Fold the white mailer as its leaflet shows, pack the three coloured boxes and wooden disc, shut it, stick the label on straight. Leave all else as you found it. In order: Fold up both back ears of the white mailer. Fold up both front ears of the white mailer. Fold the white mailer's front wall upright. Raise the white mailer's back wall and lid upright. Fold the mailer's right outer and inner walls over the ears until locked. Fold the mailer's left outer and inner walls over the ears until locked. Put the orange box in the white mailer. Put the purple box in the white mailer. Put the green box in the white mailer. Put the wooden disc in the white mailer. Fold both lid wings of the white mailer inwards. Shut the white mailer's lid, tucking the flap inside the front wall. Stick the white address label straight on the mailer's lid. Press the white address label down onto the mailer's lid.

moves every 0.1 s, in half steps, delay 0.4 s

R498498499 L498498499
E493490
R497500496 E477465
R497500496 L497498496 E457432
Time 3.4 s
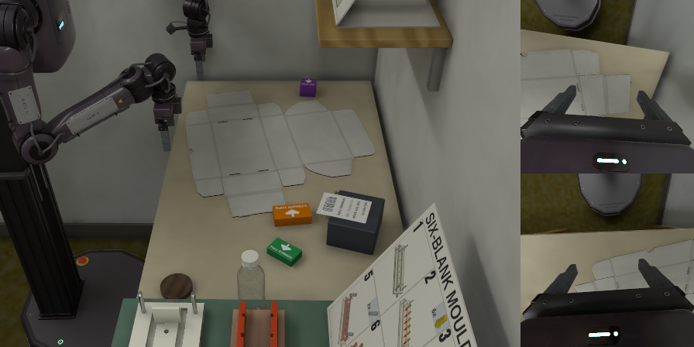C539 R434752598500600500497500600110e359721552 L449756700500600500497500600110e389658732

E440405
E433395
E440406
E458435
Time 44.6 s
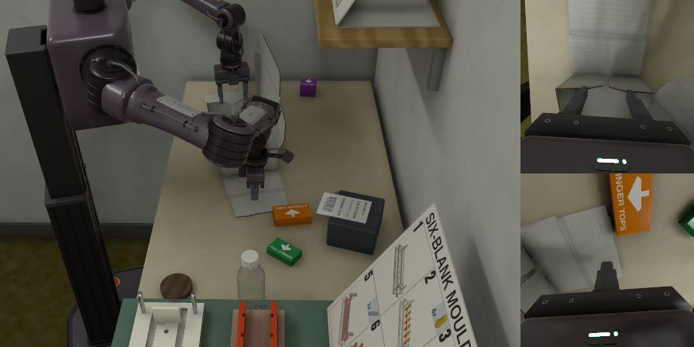C539 R496787563498600498512499401000e481684500 L476773677501600500598499518069e417680715

hold
R499500502
hold
R501504503 L492518497
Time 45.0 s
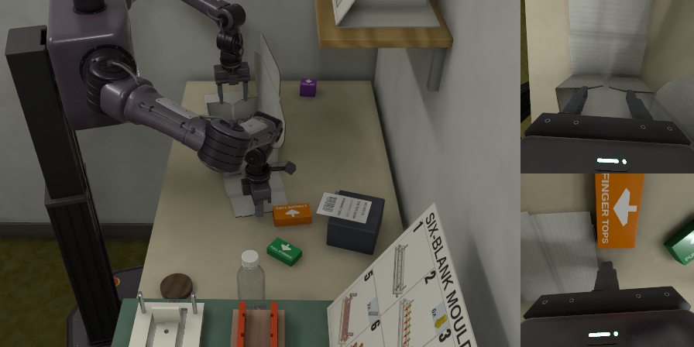C539 R497791558501600497521497402000e480685498 L476773677501600500598499518069e417680715

R507514505 L492526497
R506518508 L492528499
R502512513 L492528499
R498506516
R498500516
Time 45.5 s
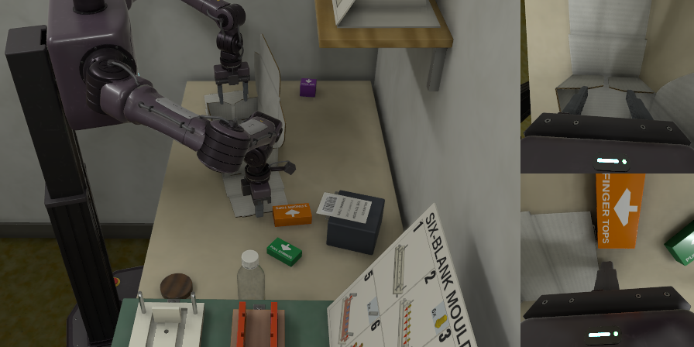C539 R498791559501600497521497402000e481686499 L476773677501600500598499518068e417680715

R496498518500498500500
R496490516
R496480518
R495470520
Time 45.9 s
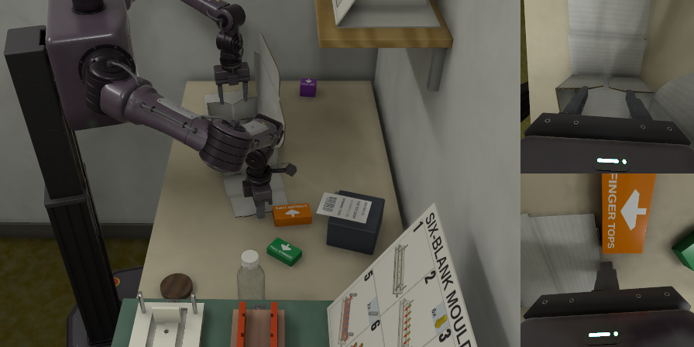C539 R498794561501600496520496402000e482687502 L476773677501600501598498518067e417681715

R495460526506500502500
R494450530509500503500
R495446538514500503500
R493448549522500504500
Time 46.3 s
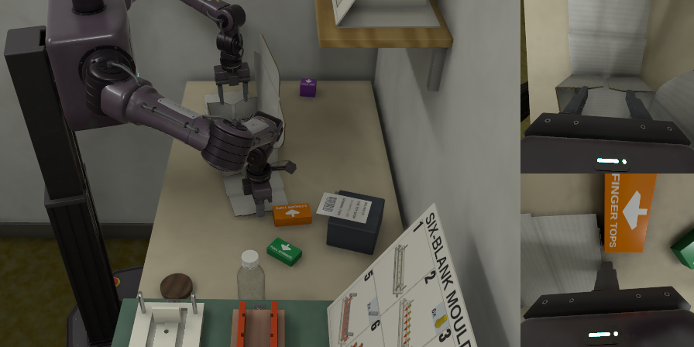C539 R498791561501600495521495402000e482686502 L476773677501600501598498518067e417681715

R495456562528500506500
R495468575531500507500e494492487
R496490577533500508500e493506489
R498516565536500507500e486524485
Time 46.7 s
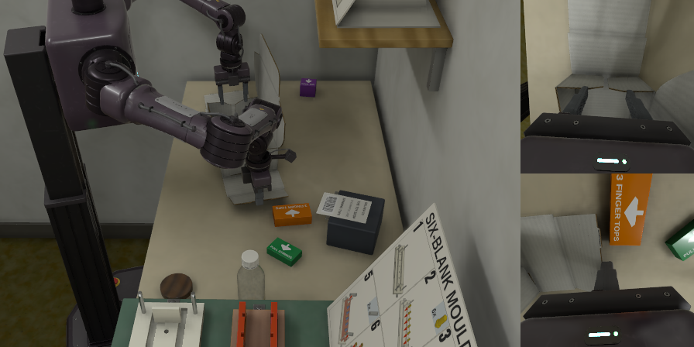C539 R497780566499600503521503402000e481682499 L476773677502600501598498518067e417681715

R495548543530500506500
R498578518518500504500
R498566506508500501500
R497520508503500497500
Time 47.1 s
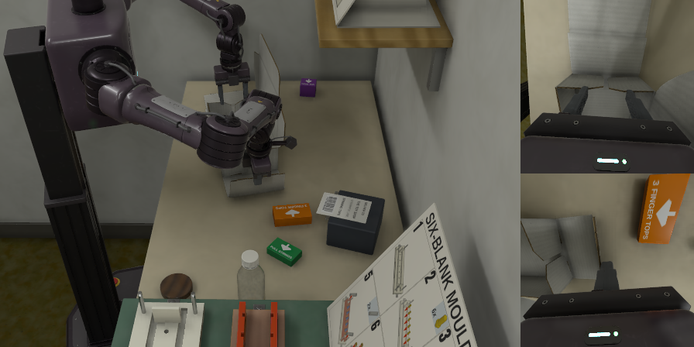C539 R496776579494597524520524405000e480684496 L476773677502600500598498518067e417681715

R496484511502502494500
R494466517505502493500
R494460521506502489517
R492456527505502485500
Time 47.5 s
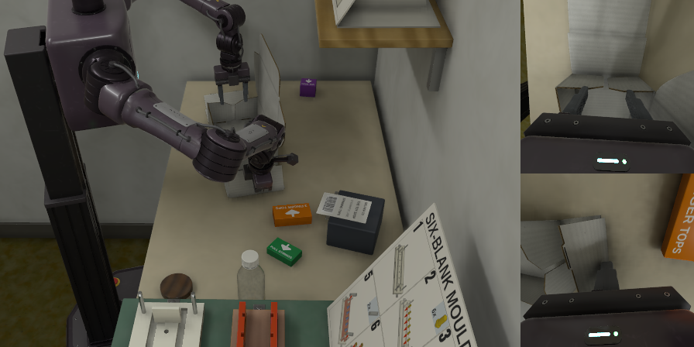C539 R496789582492593535520536409000e478690496 L476773677502600501598498518067e417681715

R494458530504502484540
R493460531504502484540
R492466533504502482540
R492474533504504482540
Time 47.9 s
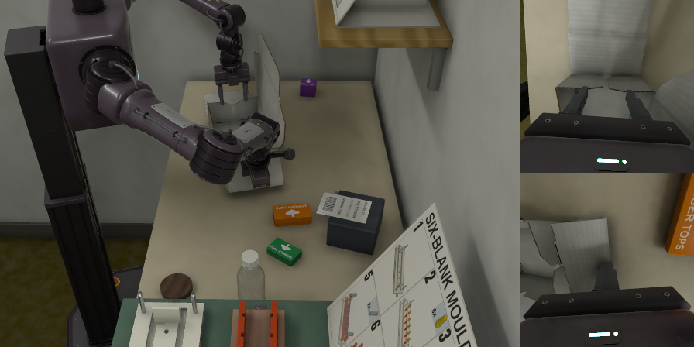C539 R495782585500592538521537410000e476688493 L476773677502600501598498518067e417681715

R493482538504504484528
R491492543503502486500e517504529
R489498554501502485495
R486500563498502487500
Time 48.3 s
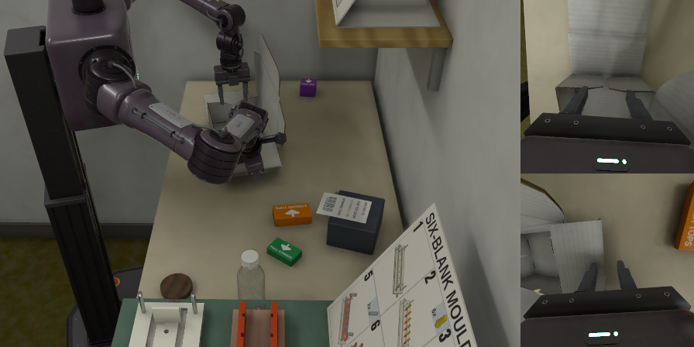C539 R494774592514590541523538410056e476687493 L476773677502600501598498518067e417681715

R485504567492502487500
R484506562485504488500
R488506547484504490500
R494502523
